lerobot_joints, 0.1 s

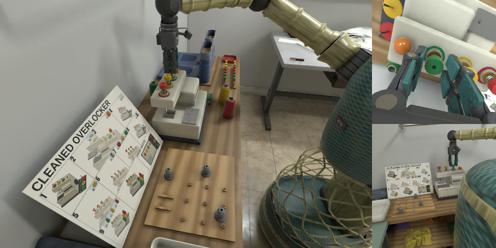R joints 119 34 69 80 -66 -91 -135, 851 -196 246, 0 0 -100, 6 100 0, 36. Torso joints 469. Base. Camera 750 582 617, 4 -75 -66, -100 -5 0
{"j1.pos": 119.2, "j2.pos": 34.3, "j3.pos": 69.1, "j4.pos": 79.8, "j5.pos": -66.1, "j6.pos": -91.0, "j7.pos": -135.0, "grip.pos": 32, "t1.pos": 469.1, "forward.pos": 0.0, "left.pos": 0.0, "turn_left.pos": 0.0}

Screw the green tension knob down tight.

{"j1.pos": 118.6, "j2.pos": 34.5, "j3.pos": 70.0, "j4.pos": 79.8, "j5.pos": -66.7, "j6.pos": -91.5, "j7.pos": -150.4, "grip.pos": 32, "t1.pos": 469.2, "forward.pos": 0.0, "left.pos": 0.0, "turn_left.pos": 0.0}
